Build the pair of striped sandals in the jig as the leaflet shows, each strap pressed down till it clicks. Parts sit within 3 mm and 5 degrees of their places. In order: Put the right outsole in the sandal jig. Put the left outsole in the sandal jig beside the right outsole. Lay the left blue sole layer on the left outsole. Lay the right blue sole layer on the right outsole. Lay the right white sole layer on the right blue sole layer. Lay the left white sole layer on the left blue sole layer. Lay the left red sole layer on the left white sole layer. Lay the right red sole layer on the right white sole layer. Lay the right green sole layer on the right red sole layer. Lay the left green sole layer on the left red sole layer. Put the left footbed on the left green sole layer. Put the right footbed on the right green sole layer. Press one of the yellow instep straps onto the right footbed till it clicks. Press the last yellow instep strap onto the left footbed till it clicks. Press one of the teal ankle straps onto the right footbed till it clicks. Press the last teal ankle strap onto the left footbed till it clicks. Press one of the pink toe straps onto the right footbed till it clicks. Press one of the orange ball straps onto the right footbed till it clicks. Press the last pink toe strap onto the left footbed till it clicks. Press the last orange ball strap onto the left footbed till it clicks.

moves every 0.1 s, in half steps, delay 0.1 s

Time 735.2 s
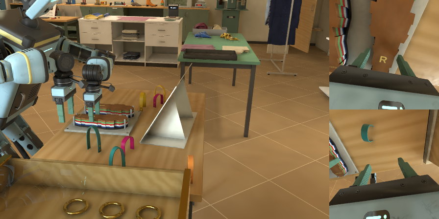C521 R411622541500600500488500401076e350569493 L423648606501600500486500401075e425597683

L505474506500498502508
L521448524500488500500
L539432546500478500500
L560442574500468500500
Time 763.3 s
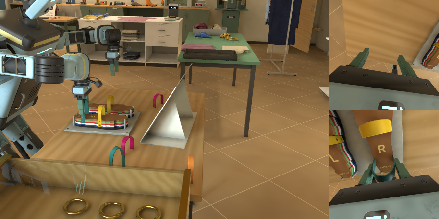C521 R411642608500600501491501400057e403572532 L432623712501600499488499401081e385579773

R500514500
R502516500500500502500
R502516500
hold
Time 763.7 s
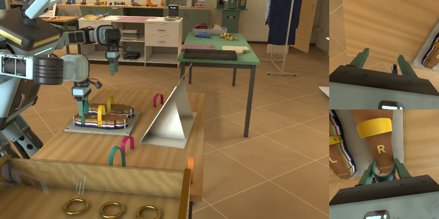C521 R411643608500600501491501400057e402573532 L432623712501600499488499401081e385579773

R502516502
R502516502500498500500
R502518502
hold
hold
R502516502
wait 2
R502506502
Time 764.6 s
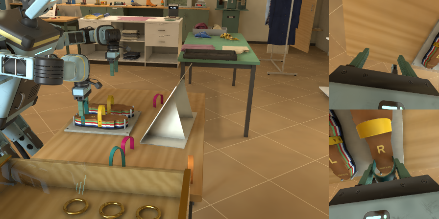C521 R411643608500600501490501400057e403573532 L432623712501600499488499401081e385579773

R502498502
R502496502
R502494500
hold
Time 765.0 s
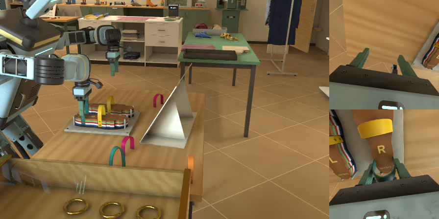C521 R411643608499600501491501400057e403573532 L432623712501600499488499401081e385579773

hold
hold
R498500500498502500500
R496502500496504502500
R496506500
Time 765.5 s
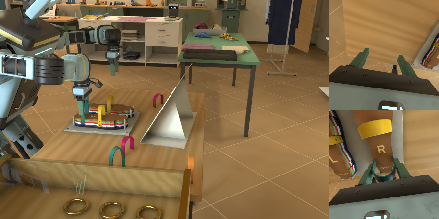C521 R411642608499600501491501400057e403573532 L432623712501600499488499401081e385579773

R498508500
R498510500
R498510500
hold
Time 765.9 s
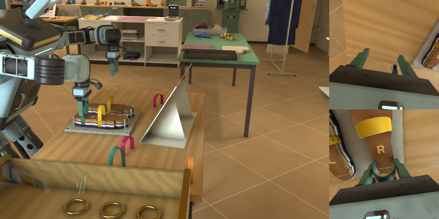C521 R411644608499600499490499401057e403574533 L432623712501600499488499401081e385579773

hold
R500506500
R500512500
R500514500
R500516500
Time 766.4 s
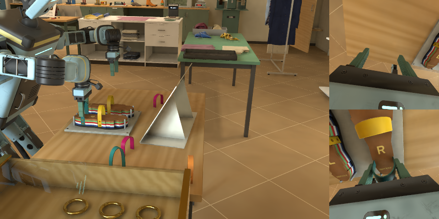C521 R411644608498600499490499401057e403574533 L432623712501600499488499401081e385579773

hold
R500518500
hold
hold
hold
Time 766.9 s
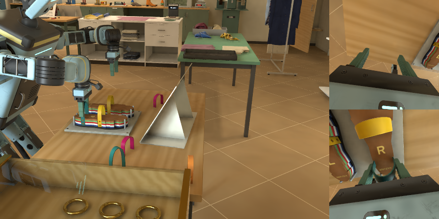C521 R411645608499600499489499401057e403574533 L432623712501600499488499401081e385579773

R498508500
R498500500500500502515
R498498500
R500498500500500500500
hold
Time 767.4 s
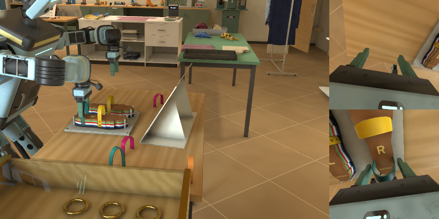C521 R411644608498600499489499401072e403574533 L432623712501600499488499401081e385579773

R500498500
R500490500
R500476500
R500446500
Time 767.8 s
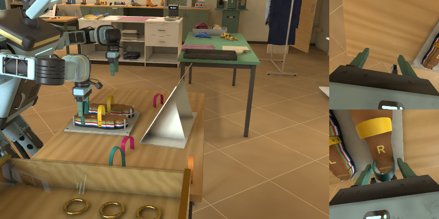C521 R411643608498600499489499401072e403574533 L432623712501600499488499401081e385579773

R500420498500500500503
R503416492500502500500
R508426479500504500500
R523456449500510500500e469476459
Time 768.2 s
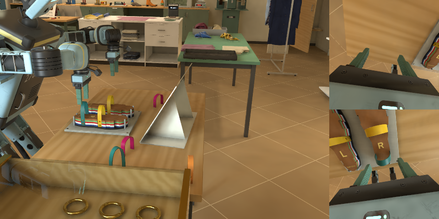C521 R411626607498600499488499401075e402566531 L432623712501600499488499401081e385579773

R538482419500518500500e453488435
R547496396500522500500
R554496384500524498500
R555500377500526500500
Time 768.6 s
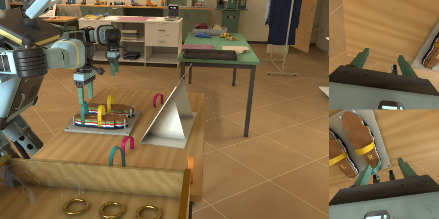C521 R420622588499600500475499403075e392563519 L432623712501600499488499401081e385579773

R557500377500526500500
R557500379500526498500e452506461
R557500379500526498500e458504468
R557500377500526498500e469504475 Le502500498
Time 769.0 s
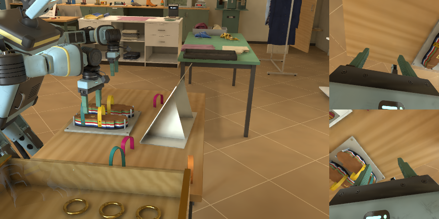C521 R432622560499600500456500410075e379566507 L432623712501600499488499401081e385579773

R557498377498526498500e476504484
R559496377498526498500
R557502379500526498500
R554502387500526498500
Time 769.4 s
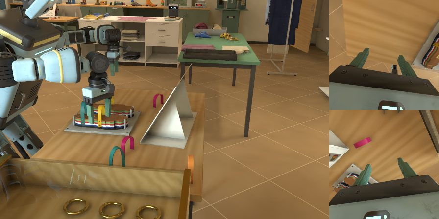C521 R445622533499600500439500421075e374567503 L432623712501600499488499401081e384579773

R549502398500522498500
R537512430498514498500
R522524459498510498500
R512528485
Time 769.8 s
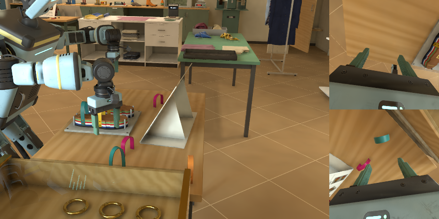C521 R453624514500600500428500430075e376569504 L432623712501600499488499401081e385579773

R506524497
R502516502
R500508500
hold
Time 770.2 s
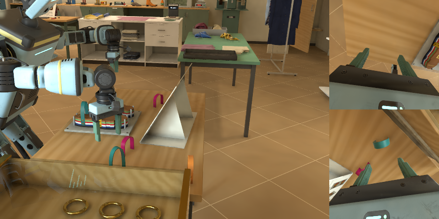C521 R454629513500600500427500431075e377571505 L432623712501600499488499401081e385579773

R500502502
hold
hold
R500500500
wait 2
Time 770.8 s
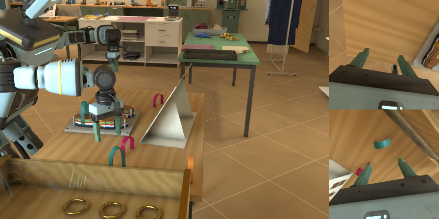C521 R454629513500600500427500431075e377571505 L432623712501600499488499401081e385579773

R502504496500496500500
R505510491500492500500
R514526484
R523542475500498500500
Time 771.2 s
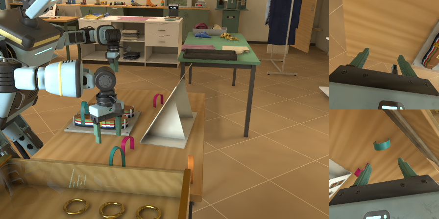C521 R455631511500600500430500429075e377571505 L432623712501600499488499401081e385579773

R529558469500498500500
R529564471
R522560480
R513548489
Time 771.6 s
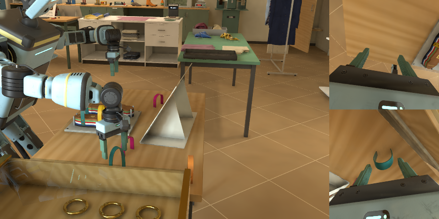C521 R461644505500600500431500428075e384577510 L432623712501600499488499401081e385579773

R505530493
R502516498
hold
hold
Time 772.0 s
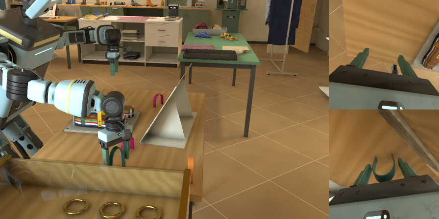C521 R462649504500600500431500428075e386580512 L432623712501600499488499401081e385579773

R500500500500500500469
hold
hold
hold
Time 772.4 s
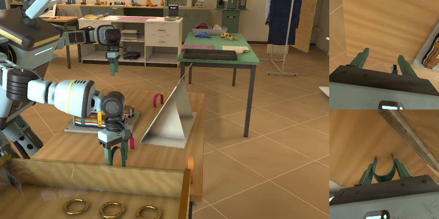C521 R462649504500600500431500428057e386581512 L432623712501600499488499401081e385579773

hold
hold
R498492502e502486498
R497478506500496500500e497480494
R491446525500482500500
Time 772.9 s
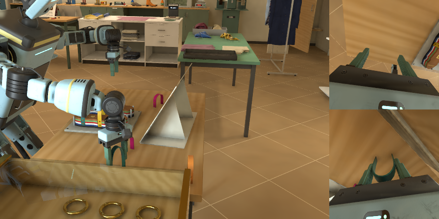C521 R462648505500600500431500428057e386579512 L432623712500600499488499401081e385579773

R481418550500464500500
R471398582500444500500
R462392609500432502500
R457412623500436502500
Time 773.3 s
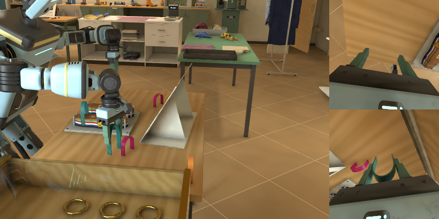C521 R457630518501600500458500409057e381572508 L432623712501600499488499401081e385579773

R456442628500448502500
R454470630500468502500e507482507
R456490628500486502500e518482516
R456500628
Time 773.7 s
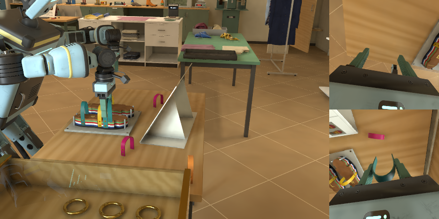C521 R448618546501600500488500401057e380566507 L432623712500600499488499401081e385579773

R458502629
R458504627
R459502625
R459500625e550488555
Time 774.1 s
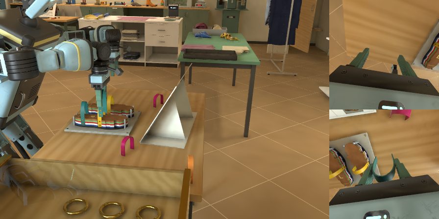C521 R438618574501600500489500401057e387564513 L432623712500600499488499401081e385579773

R459502623e551484563
R461502625e552486571
R463500623e551486581
R461500623
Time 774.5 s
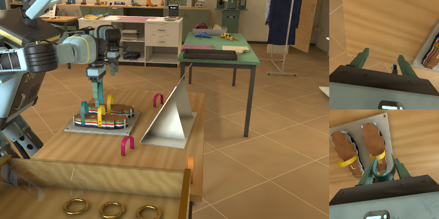C521 R430618601500600500489500401057e398561527 L432623712501600499488499401081e385579773

R463504621
R463516621
R464530617
R469542604
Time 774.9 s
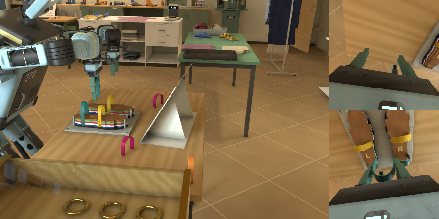C521 R421621628500600501489501401057e408560549 L432623712500600499488499401081e385579773

R473546585e517516583
R484538556
R493528527
R499524508
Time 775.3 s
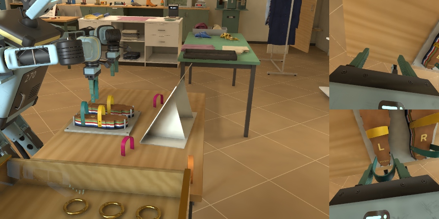C521 R416629645500600501489501401057e413564567 L432623712501600499488499401081e385579773

R500522500
R500516498
R500508500
hold
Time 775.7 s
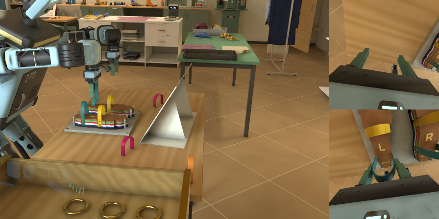C521 R416633645500600501489501401057e413566568 L432623712501600499488499401081e385579773

hold
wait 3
R500504500
R500510500
R500514500
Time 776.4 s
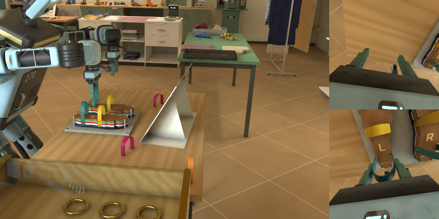C521 R416634645500600501490501401057e413567568 L432623712501600499488499401081e385579773

R500514500
R500514500
R500514500
R500512500
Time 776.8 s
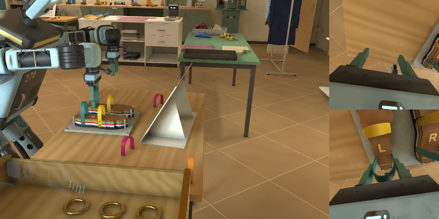C521 R416637645500600501489501401057e413568568 L432623712501600499488499401081e385579773

R500512500
R500514500
R500514500
R500516500
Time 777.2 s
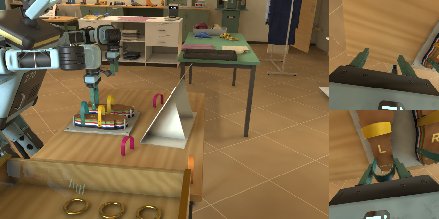C521 R416639645500600502490502401057e413570568 L432623712501600499488499401081e385579773

R500518500
hold
R502518500
hold
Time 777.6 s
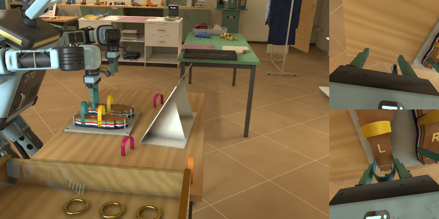C521 R416639645500600502489502401057e413570568 L432623712501600499488499401081e385579773

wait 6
R502518500
hold
hold
R502510502
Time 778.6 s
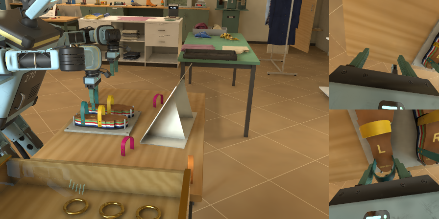C521 R416641645500600501490501401057e414571568 L432623712501600499488499401081e385579773

hold
hold
hold
hold
R502504500
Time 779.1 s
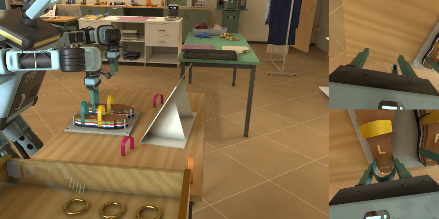C521 R416642645500600501490501401057e414571568 L432623712501600499488499401081e385579773

R502508500
R502514500
R502514500
R500518500
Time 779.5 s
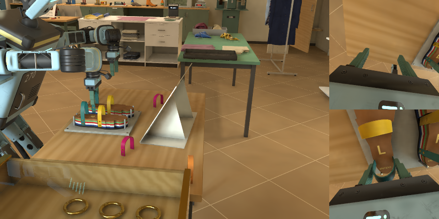C521 R416643645500600501490501401057e414572569 L432623712501600499488499401081e385579773

R502518498
R502518498
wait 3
R502508498
R502500498
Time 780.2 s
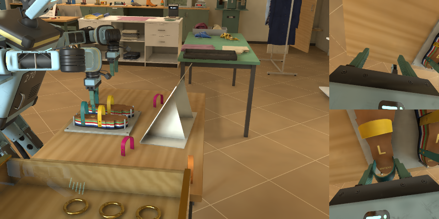C521 R416643645500600501489501401057e414572569 L432623712501600499488499401081e385579773

R502498498
R500498500
R500498500
hold
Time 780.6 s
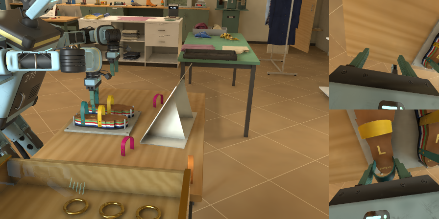C521 R416643645500600501490501401057e414572568 L432623712501600499488499401081e385579773

hold
R502500500500502502500
R502500500498502504500
R502504500
R502508500
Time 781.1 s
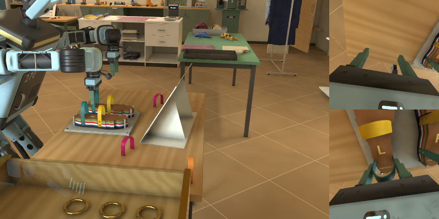C521 R416642645498600501489501401057e414572568 L432623712501600499488499401081e385579773

R502510500
R502514500
hold
hold
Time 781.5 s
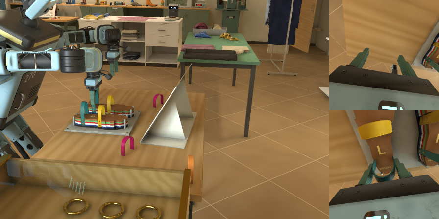C521 R416643645498600501489501401057e414573569 L432623712501600499488499401081e385579773

R502506500
R502498500
R502496500
R504498500
R504502500
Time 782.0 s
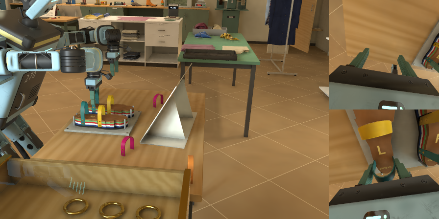C521 R416643645498600500489500401057e414572569 L432623712501600499488499401081e385579773

R504508500
R504510500
R504512500
R504514500
hold
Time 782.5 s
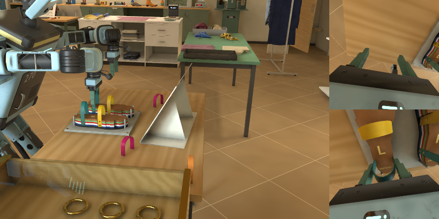C521 R416643645498600501489501401057e414573569 L432623712501600499488499401081e385579773

hold
R504504500
R502498500
R500496500
R496496500
R496502498
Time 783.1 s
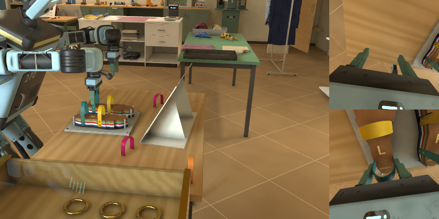C521 R416643645498600500489500401057e414572569 L432623712501600499488499401081e385579773

R498508500
R500510500
R500510500
hold
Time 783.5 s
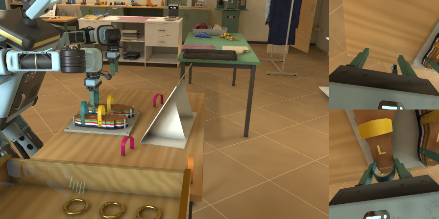C521 R416643645498600500489500401057e414573569 L432623712501600499488499401081e385579773

hold
R500504500
R502508500
R502512500
R502516500
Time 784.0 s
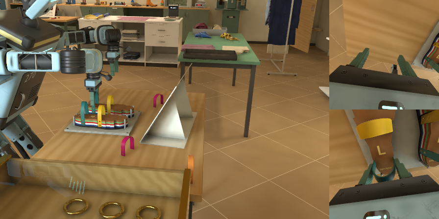C521 R416644645498600501489500401057e414573569 L432623712501600499488499401081e385579773

R502518498
hold
hold
hold
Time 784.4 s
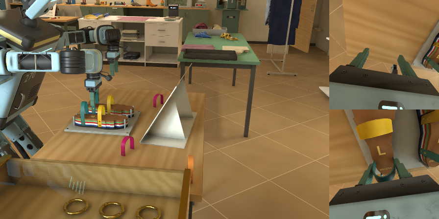C521 R416644645498600501489501401057e414574569 L432623712501600499488499401081e385579773

R502508500
R502502500500500500516
hold
R500502500
hold
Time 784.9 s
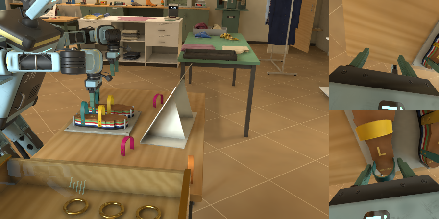C521 R416645645498600501489501401073e414574568 L432623712501600499488499401081e385579773

R500496500
R500488500
R500474500
R500448500
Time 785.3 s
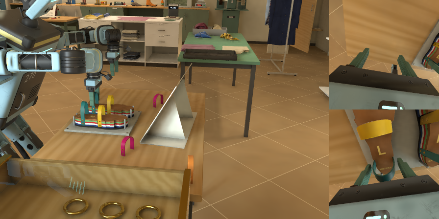C521 R416643645498600501489501401073e414573568 L432623712501600499488499401081e385579773

R500426500
R498434500
R502456496498502500514
R514478478
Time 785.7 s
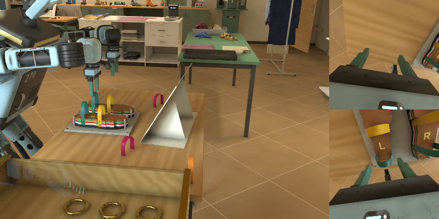C521 R416629645498600501489501401074e413566568 L432623712501600499488499401081e385579773

R530492459500504500500
R548498426500508500500
R565500398500512500500
R574500383500512500500e476500406
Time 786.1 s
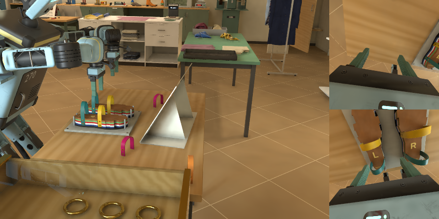C521 R424627632498600500484500401087e412565559 L432623712501600499488499401081e385579773

R575500379500512500500e470500409
R569498380500514498500e467498417
R563500380500514498500
R559498381500512498500
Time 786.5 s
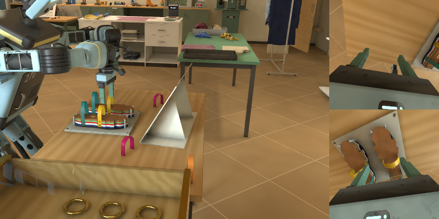C521 R440627606499600501474500403087e406565539 L432623712501600499488499401081e385579773

R552502382498512500500
R546500382498514500500
R540498383500514498500
R534498384500512498500e465502454
